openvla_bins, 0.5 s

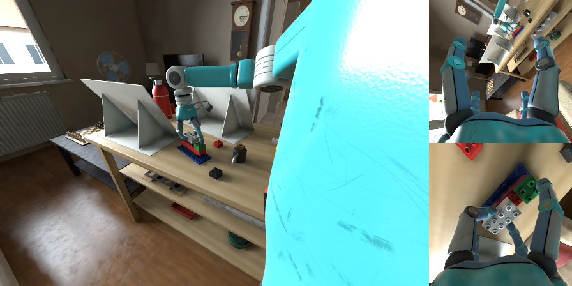R -96 -29 574, 9 89 45, -74 36 -56, 26, tips 0 -19 123, 76 0 122, 0 21 123, -75 0 122. L -454 35 -193, 37 -23 90, 87 44 -24, 126, tips 0 73 123, 73 0 123, 0 -73 123, -73 0 123. Base. Head -60 30. Camera 340, 0 -86 -50

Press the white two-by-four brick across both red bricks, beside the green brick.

133 135 123 130 126 127 22 128 128 128 128 128 128 128 128 128 128 128 128 128 128 128 128 128 128 255 128 128 128 128 128 128 128 128 128 128 128 128 128 128 128 128 128
